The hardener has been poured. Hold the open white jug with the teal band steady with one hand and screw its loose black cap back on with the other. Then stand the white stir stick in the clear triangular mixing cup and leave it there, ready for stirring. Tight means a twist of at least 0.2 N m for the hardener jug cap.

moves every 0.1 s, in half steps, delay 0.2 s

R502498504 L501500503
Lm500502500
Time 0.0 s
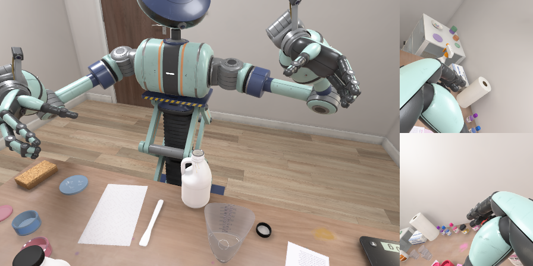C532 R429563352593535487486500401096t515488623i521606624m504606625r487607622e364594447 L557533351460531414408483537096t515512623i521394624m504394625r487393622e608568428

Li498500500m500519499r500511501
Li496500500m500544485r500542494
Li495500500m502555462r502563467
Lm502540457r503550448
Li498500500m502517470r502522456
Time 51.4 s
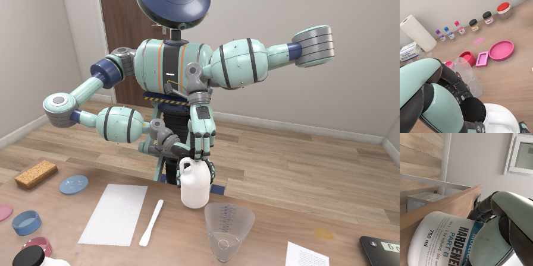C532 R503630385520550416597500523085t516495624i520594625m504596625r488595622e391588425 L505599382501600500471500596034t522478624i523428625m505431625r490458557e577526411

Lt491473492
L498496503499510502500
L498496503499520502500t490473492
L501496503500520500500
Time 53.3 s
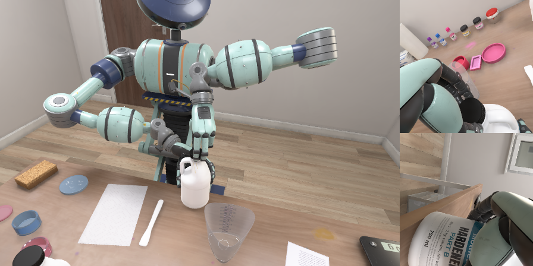C532 R503630385519550416598500522085t515495624i520594625m503596626r488595622e391588425 L505599382500600500481500598035t519479624i524429625m506430625r490457556e581527413

Ri500501500m500501500r500501500 L500480504t499500500i500499500m500499500
Rt500500501i500501500m500501500r500501500 L501466505t500501500i500499500
Rt500498500i500503500m500504500r500504500 L500442504t500503500i500497500m500498500
Rt500494499i500506500m500508500r500509500 L500426504t499506500i500494500m500493500r500501503e500476516
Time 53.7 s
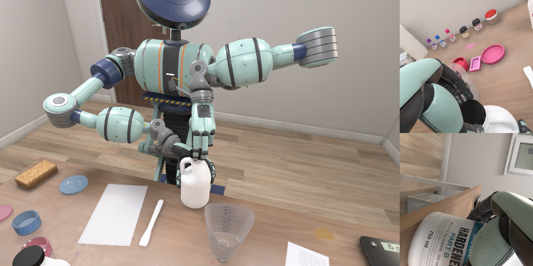C532 R503630386520550416597500523089t515493624i520596625m503597626r487596621e391588425 L505597382500600500482500598039t519481625i524427626m506427626r490457556e581527413

Rt500491497i500510498m500510499r500511499 L500446504t497508500i500491500m500490500r500501505
Rt500490495i501511496m501510497r500511497 Lt497508500i500492500m501491500r500501505
Rt500488494i501512494m501510494r500511495 L501498503r500501506
Rt499492495i500510495m501509495r500509495 Lt498502500r500501505
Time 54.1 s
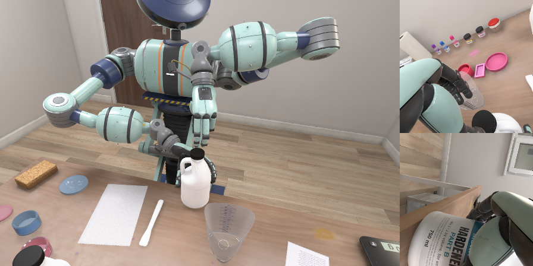C532 R503630386520550416597500524096t515487623i520603625m503605626r487605621e391588425 L505585382500600500482500598050t518486625i524421626m506421626r490458559e583522418

Rt500497497i500506496
hold
L501500503r500500501
R501498503t501499500
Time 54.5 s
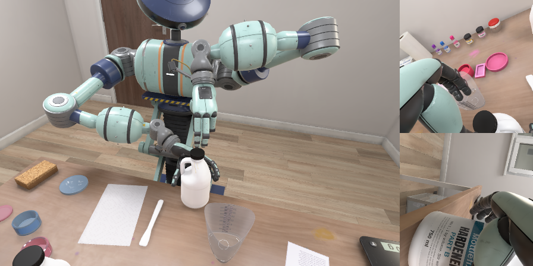C532 R503630386520550416597500524096t515477617i521616619m504616620r487617616e391588425 L505585382500600500482500598060t515491625i524416626m507416626r490459565e583522418

R501498503t500499500
hold
hold
Lt500501500i499499500m500500499
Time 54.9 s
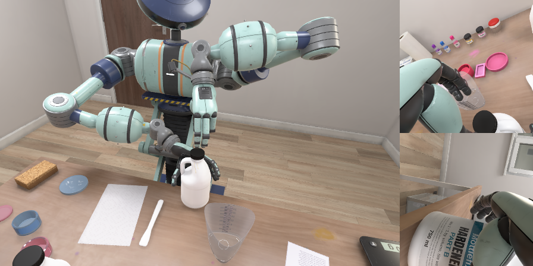C532 R503630386520550416597500524096t516477617i521616618m504617620r487617616e391588425 L505585382500600500482500598060t515491625i524416626m507416626r490459566e583522418

Lt500505501i498493501m499511496
Lt500513500i495486500m498531480
Lt500518499i494483499m499536462
Lt500516498i493486498m501526459
Li496493498
hold
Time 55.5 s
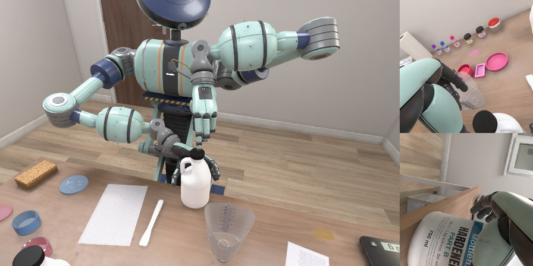C532 R503630386520550416597500524096t515477617i521616618m504617620r487617616e391588425 L505585382500600500482500598067t515507625i518398625m505452595r490459566e583522418

Lm500500494
hold
Lt500492501i500503501
R501498505 L501496503t500489502i500506502
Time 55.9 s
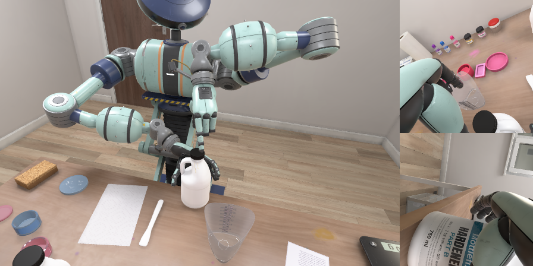C532 R503630386520550416597500524096t515477617i521616618m504617620r487617616e391588425 L505585382500600500482500598072t515512623i515394624m506457577r490459566e583522418

R500498507 L501492503t500487501i500509501
L501486503t500490499i499511501
R500500504 L500488504500476500500t500490492i500510497
R499500506 L498494503502432501500t500490486i500510492
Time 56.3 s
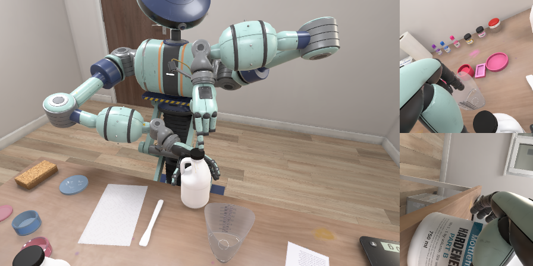C532 R503630386521550416597500524096t515477617i521616618m504617620r487617615e391588425 L505585382500600500482500598058t515502625i516401626m506456575r490459566e583522418

R497496517 L496500502502402501500t501490484i500510487e395458465
R491488534 L496502502503390499500t501491489i501509485
R487480556 L478498489503406499500i501509490
R484476572 L444498466500438500500i501509495
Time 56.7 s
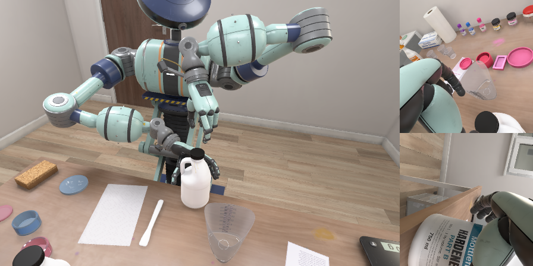C532 R503630388520550416597500524096t515477617i521616618m504617620r487617615e390588425 L505583382499600500444499583036t516487612i515416618m506456575r490459566e571516415

R484464572e480484506 L420512454500462500500t500496499i500504499e377512456
R487444560e485462498 L416538461500472500500t500495500i500504500e380528455
R492448537 L431564482500476500500e400544456
R500472516 L456588504500482500500i500502500e424554459
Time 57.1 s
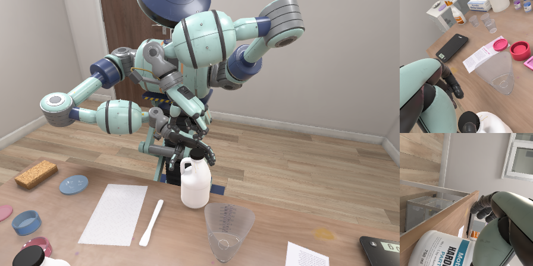C532 R500624401521550416597500524096t515477617i521616618m504617620r487617615e387587427 L495584376500600500410500544025t516481606i517427607m506456575r490459566e549513409

L471600517501486503500t500501500i500502500e441558462
L472604523501488503500t500497499i501506498m500500497r500500498
R501500503 L472604523499488502500t500499500i500501500m501500500r500501500
L473604521500488500500i500498500m500500501
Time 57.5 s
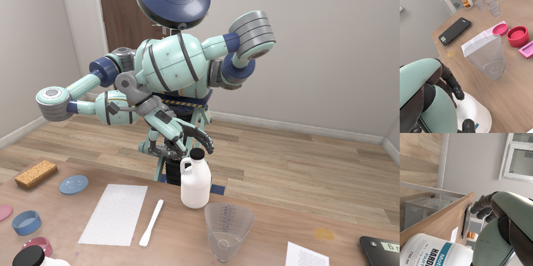C532 R499617405520550416597500524096t515477617i521616618m504617620r487617615e387582426 L484601374501600500405501530020t516477607i517429608m506456574r490459566e533521402

L478602517500488500500r500500501e459594464
L485600510e469598467
L492590505501496503500e478588475
L497570501e491578480
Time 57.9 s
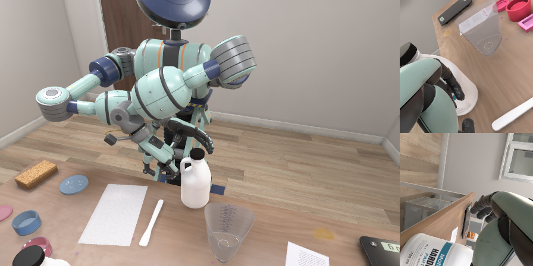C532 R498617405520550416597500524096t515477617i521616618m504617620r487617615e387582426 L478624378501600500402501522018t516476607i517430607m506456574r490460566e523535395

L500542500e497560486
L500518500e495538492
hold
hold
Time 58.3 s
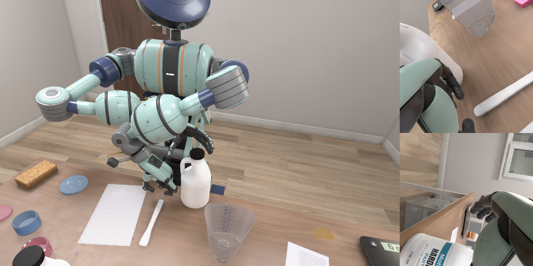C532 R498617405520550416597500524096t515477617i521616618m504617620r487617615e387582426 L477640378500600500402500520019t516476607i517429607m506456575r490460566e521550391

hold
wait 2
R502500501 L503496502
hold
hold
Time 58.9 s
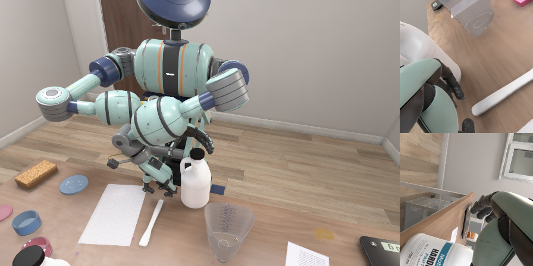C532 R499617405520550416597500524096t515477617i521616618m504617620r487617615e387582426 L477640378500600500402500520019t516476607i517429607m506456575r490460566e521551391

hold
L501512491
L502524480500498500500
L501526482
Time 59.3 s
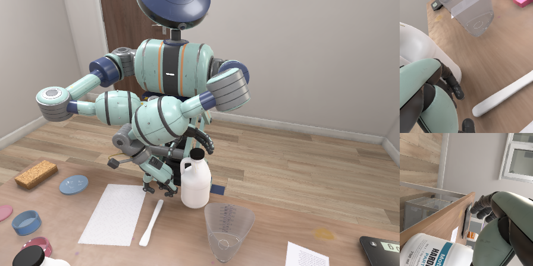C532 R499618405520550416597500524096t515477617i521616618m504617620r487617615e387582426 L477640378500600500402500520019t516476607i517429607m506456575r490460566e522550391

L501522491
L501520498
L502518501
L501512503
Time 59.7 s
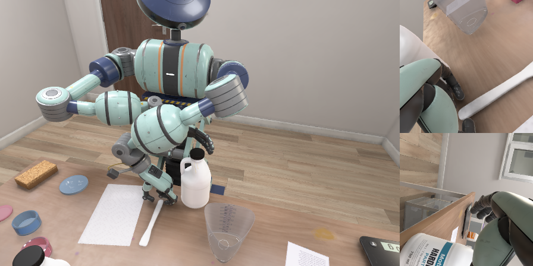C532 R499618405520550416597500524096t515477617i521616618m504617620r487617615e387582426 L477646374500600500402500519019t516476607i517429607m506456575r490460566e521554390

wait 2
L501502503
Li500501501
L501504503
hold
L499502502i499500502
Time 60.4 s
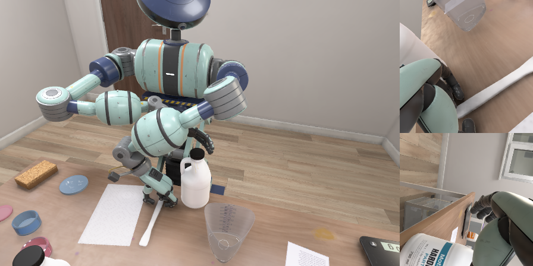C532 R499617405520550416597500524096t515477617i521616618m504617620r487617615e387582426 L477648374500600500402500519019t516476607i517430607m506456575r490460566e520556390

L499502502500500500500
Lt501498500i500501502
Lt501495500i500504501
Li500505501
hold
Li500504501
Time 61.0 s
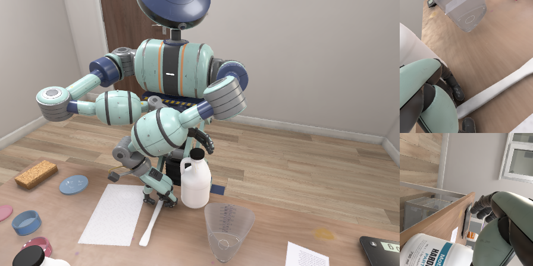C532 R499617405520550416597500524096t515477617i521616618m504617620r487617615e387582426 L478648374501600500402501519015t517473607i517432607m506456575r490460566e520556390

Lt500499500i500504501
Lt500498500i500504501
Lt500497500i500505501
Lt500497500
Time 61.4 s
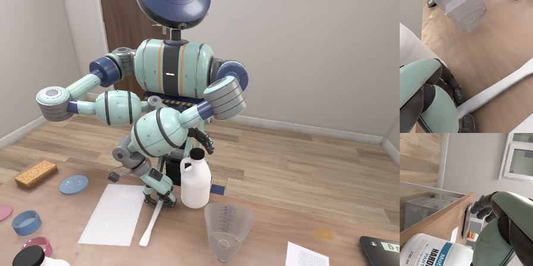C532 R499617405520550416597500524096t515477617i521616618m504617620r487617615e387582426 L478648374501600500402501519011t517471607i518435607m506456574r490460566e520556390

Lt500497500i500505501
Lt500497500i500505500
Lt500500499i500501500
Lt500500498i500502498m500500499r500500499
